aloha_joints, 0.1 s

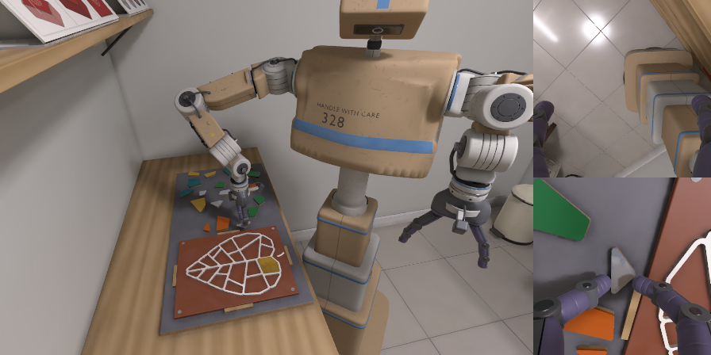R joints 69 55 -112 123 -61 -30 102, 226 -324 51, 0 0 -100, 65 76 0, 20, tips 0 -19 146, 0 18 147. L joints 119 40 -111 125 -76 17 -97, 324 261 284, 0 0 -100, 0 -100 0, 126, tips 0 75 146, 0 -74 147. Torso joints 627. Base. Camera 868 157 753, -72 -42 -55, -49 87 -3
[2.072, 0.690, -1.937, 2.179, -1.322, 0.288, -1.684, 1.00, 0.000, 0.075, 0.146, 0.000, -0.074, 0.147, 1.208, 0.966, -1.949, 2.139, -1.072, -0.530, 1.778, 0.16, 0.000, -0.019, 0.146, 0.000, 0.018, 0.147, 0.627, 0.000, 0.000, 0.000]

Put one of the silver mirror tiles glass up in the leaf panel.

[2.072, 0.690, -1.937, 2.179, -1.322, 0.288, -1.685, 1.00, 0.000, 0.075, 0.146, 0.000, -0.074, 0.147, 1.210, 0.957, -1.948, 2.141, -1.079, -0.531, 1.792, 0.15, 0.000, -0.018, 0.146, 0.000, 0.017, 0.147, 0.627, 0.000, 0.000, 0.000]
